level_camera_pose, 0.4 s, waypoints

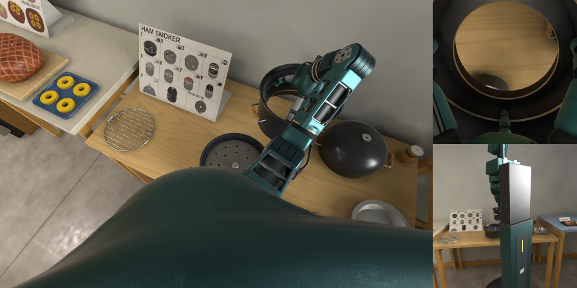R 269 549 419, 0 100 0, 51 0 -86, 148, tips 0 -104 141, 89 52 142, -89 51 145. Base. Camera 775, 0 90 44, 100 0 0
R567637355500600500551500414148t500500500i500500500m500500500 B500500500

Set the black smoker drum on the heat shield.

R567636354500600501552501414148t500487490i514508487m491505491 B418494593
